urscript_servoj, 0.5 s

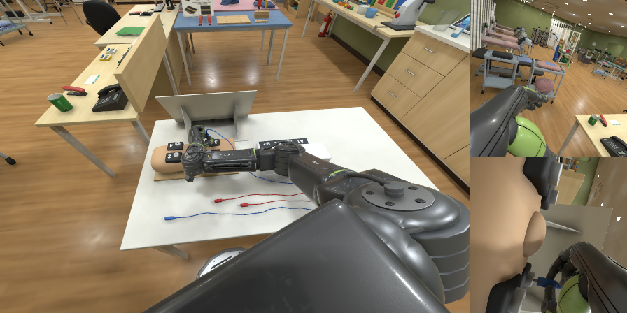R joints 48 20 -75 91 -22 -91 21, 577 -156 141, 40 -81 -42, 91 41 8, 0, tips 13 35 106, 18 56 109, 6 45 63, -10 43 56, -22 42 51. L joints 23 105 20 126 66 -82 123, 421 410 587, 82 -18 -54, -31 -94 -16, 96, tips 15 12 123, 21 -106 124, 4 -106 125, -13 -107 122, -28 -104 102. Torso joints 469. Base. Head -27 53. Camera 87 -31 649, 54 -27 -80, -45 -89 0
servoj([0.8461, 0.3493, -1.3165, 1.5824, -0.3807, -1.5801, 0.3696]) # right
rq_move(254) # right
set_thumb([0.013, 0.035, 0.106]) # right
set_index([0.018, 0.056, 0.109]) # right
set_middle([0.006, 0.045, 0.063]) # right
set_ring([-0.010, 0.043, 0.056]) # right
set_little([-0.022, 0.042, 0.051]) # right
servoj([0.3951, 1.8342, 0.3566, 2.2070, 1.1454, -1.4293, 2.1460]) # left
rq_move(0) # left
set_thumb([0.015, 0.012, 0.123]) # left
set_index([0.021, -0.106, 0.124]) # left
set_middle([0.004, -0.106, 0.125]) # left
set_ring([-0.013, -0.107, 0.122]) # left
set_little([-0.028, -0.104, 0.102]) # left
set_torso([0.469])
set_base([0.000, 0.000, 0.0000])
set_head([-0.4716, 0.9255])

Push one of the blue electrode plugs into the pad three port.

servoj([0.8360, 0.3497, -1.3224, 1.5704, -0.3826, -1.5711, 0.3792]) # right
rq_move(255) # right
set_thumb([0.019, 0.058, 0.091]) # right
set_index([0.024, 0.032, 0.089]) # right
set_ring([-0.010, 0.044, 0.056]) # right
servoj([0.3889, 1.8400, 0.3586, 2.2053, 1.1465, -1.4247, 2.1497]) # left
set_base([0.000, 0.000, -0.0002])
